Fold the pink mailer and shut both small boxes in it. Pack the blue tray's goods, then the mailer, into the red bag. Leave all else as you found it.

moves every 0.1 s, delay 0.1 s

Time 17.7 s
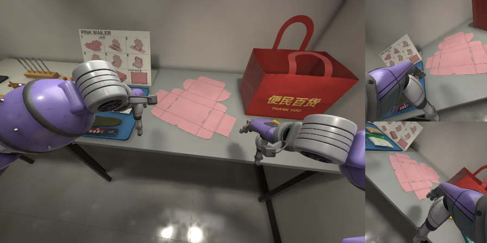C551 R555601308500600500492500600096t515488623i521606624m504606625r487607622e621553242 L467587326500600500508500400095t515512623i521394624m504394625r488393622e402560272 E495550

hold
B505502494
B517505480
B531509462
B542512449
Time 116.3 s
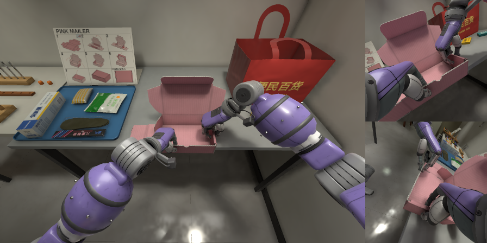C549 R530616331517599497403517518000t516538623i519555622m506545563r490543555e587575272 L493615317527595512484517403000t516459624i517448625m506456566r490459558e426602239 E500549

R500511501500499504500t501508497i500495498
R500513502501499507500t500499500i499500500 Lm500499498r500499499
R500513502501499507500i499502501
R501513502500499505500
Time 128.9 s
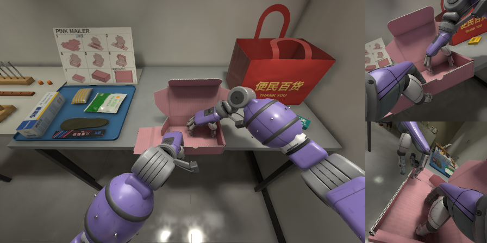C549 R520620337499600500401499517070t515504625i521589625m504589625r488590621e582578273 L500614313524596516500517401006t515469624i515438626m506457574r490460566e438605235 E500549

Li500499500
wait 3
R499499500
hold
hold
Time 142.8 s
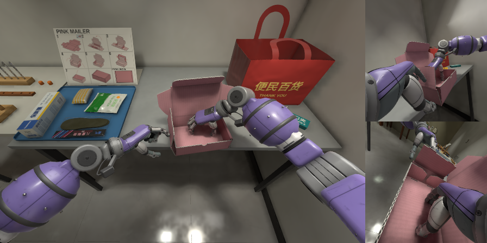C549 R521622340499600501401499516069t515505624i521589625m504589625r488590621e580578275 L482608317567573511458550425039t515491624i516415625m506457574r490460566e397585234 E500549

L505500505502502502500
L513497511507505506500i499500500
L516497516510508509500
L515500517510511509500i500499500
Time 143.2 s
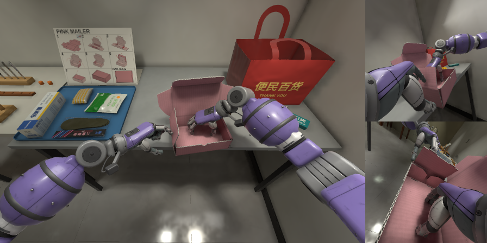C549 R521622340499600501401499516069t515505624i521589625m504589625r488590621e580578275 L486607320563576513451553431039t515491624i514416625m506457574r490460566e399586237 E500549

Rt499493500m499504502 L511504516509513508500
L509507514508514508500
L508510511505512510500
L508511508503511512500
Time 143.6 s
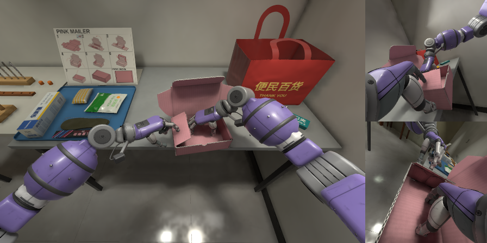C549 R521622340499600501401499516069t515505625i521589625m504588626r488590621e580578275 L490609325556582512433554449039t515491624i515417625m506457574r490460566e404587248 E500549

L507510506501510514500i500498500
Rm499505501 L506509506500509516500i501499500
Rt499492499 L505508505499508517500
Rm500505501 L504510504497508517500i501503500
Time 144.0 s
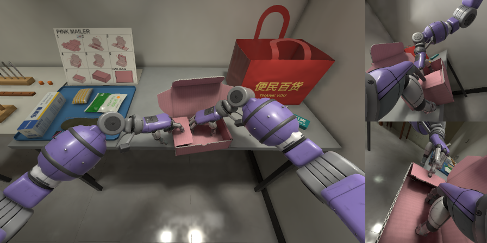C549 R522622340499600501401499516069t515505625i521589625m504589626r488590621e580578275 L492611328540591508417540462041t515491624i515412625m506457574r490460566e407584258 E500549

L504512504496507518500i501504501
Rt500493499m500504501 L505513504495505520500i501505501
L505506506496503520500
L504502506497503519500i500504501
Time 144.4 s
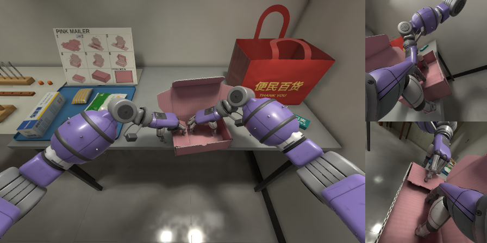C549 R522622340499600501401499516071t515503625i521589625m505589625r488590621e580578274 L492614329516599502406516469040t515491624i516415625m506457574r490460566e411579268 E500549

Rt499495499m499504501 L503504505497502518500
L503508504496501518500
L502508503496500514500i500502500
Rt500497500 L501505502497500507500
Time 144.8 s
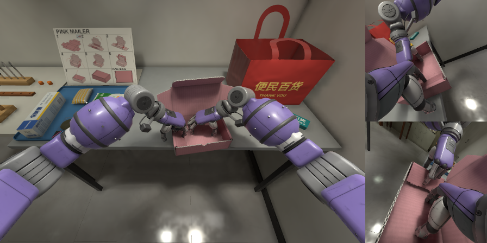C549 R522622340499600501401499516073t515501624i521589625m504590625r488590621e580578274 L493616330490599497405490472039t515491624i515416626m506457574r490460566e418575278 E500549

Rt500498500m498504501 L500503501499500502500
Rt500499500m498503501 Li499500500
hold
Rt500499500 Lt502486500i506499500
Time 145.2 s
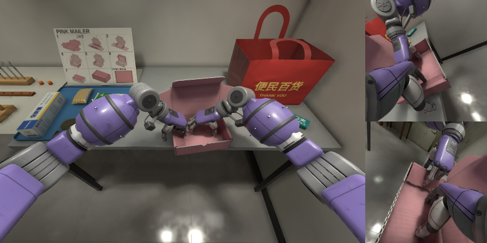C549 R522623340499600501401499516073t515501624i521589625m504590625r488590621e580578275 L493616330487599496405486472038t515491624i515417626m506457574r490460566e421574280 E500549

Rt500501500 Lt503477500i506503499
Lt502479500i505512500
Ri501500500 Li503513500
Rt500502501 Li503515499
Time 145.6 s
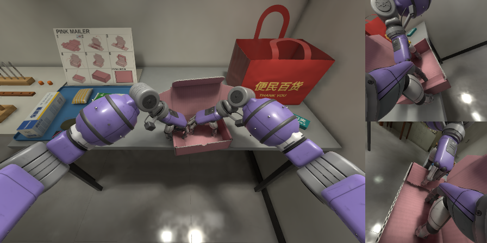C549 R522623340499600501401499516073t515502624i521589625m504591625r488590621e580578274 L493616330487599496405486472016t517469625i521419626m506457574r490460566e421574280 E500549

Rm499502502 Lt500498500i503515498
Rt500502501 Lt500496499i502515497
Rt500502500m499501502 Lt500493498i500515497
Rt500503500i499500500 Lt500492497i499511497
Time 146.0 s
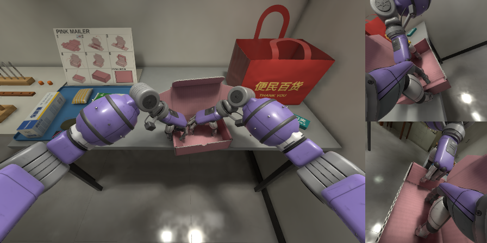C549 R522622340499600501401499516073t515502624i522589625m504591625r488590621e580578275 L493616330486599496405486472008t517467625i526431625m506457574r490460566e421574280 E500549

Lt499491497i498507498m500500501
Rt500504501 Lt499490496
Rm498500502 Lt499489496i499504499
Rt500505501
L499502501499500501500t500490497i493505499m500500499r500500499
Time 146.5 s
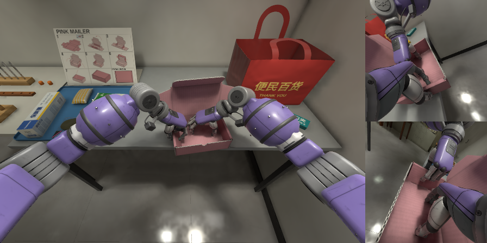C549 R522622340499600501401499516073t515502625i521589625m504590625r488590621e580578275 L493616330486599496405486472005t516466624i525433624m506456574r490460566e421574280 E500549

L500503501499500502500t501478491i493516495m500500497r500500497
Rt500506500 L500503502499500503500t503468485i496527489
Lt504468484m500500497r500500497
Rm499499501 Lt506467484i504528488m500500497r500500497
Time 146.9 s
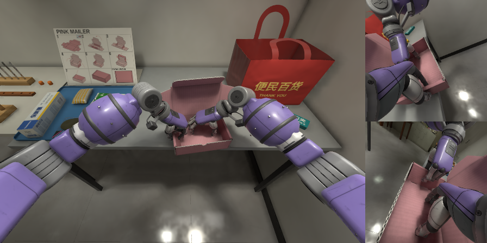C549 R522622340499600501401499516072t515503624i521589625m503591626r488590621e580578275 L493616330483598494406482473004t512465623i515435624m506456571r490460563e422574281 E500549

Rt501506500 Lm500500497r500500497
Rm500498501 Lt507467484m500500497r500500497
Rt501507500
Rm500498501 Lt505468484i504522490m500500497r500499497
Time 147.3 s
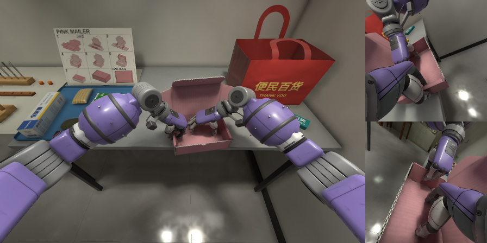C549 R522622340499600501401499516072t515503624i521589625m503591625r488590621e580578275 L492617330483598494406482472000t513463623i516441622m506455566r490460560e422574281 E500549

Rm500498501 Lt504469484i503516493m500500498
Rt501508501
Rm500497501 L502501501500500499500i499516493m500500499r500499499
L502501502i503518492m500500499
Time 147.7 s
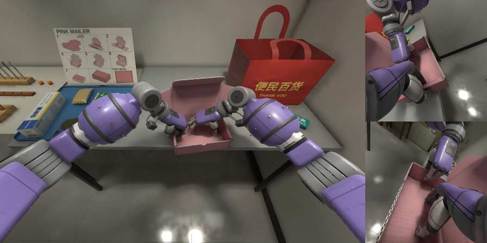C549 R522622340499600501401499516072t515503624i521589625m504591625r488590621e580578275 L492617330482598494406482472000t514461622i517443622m506455564r490459557e422573281 E500549

Rt501509501 L502502503501500496500
Rm500496501 L501502503503501490500t502471485i500518492r500499499e489503491
L500501502504501486500i493513494
Rt500510500 L499501503504501484500i496515493
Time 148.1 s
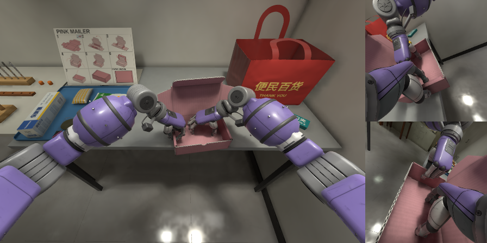C549 R522623340499600501401499516072t515503625i521589625m503591625r488590621e580578275 L492617330491600497404491472000t513460622i519443622m506455563r490457556e419574279 E500549

Rm502496501 L498501505505501484500t505471485i503519490
Rm502495501 L498501506505501485500
L499502505504501488500i499517491
L500502503502500493500i492511495
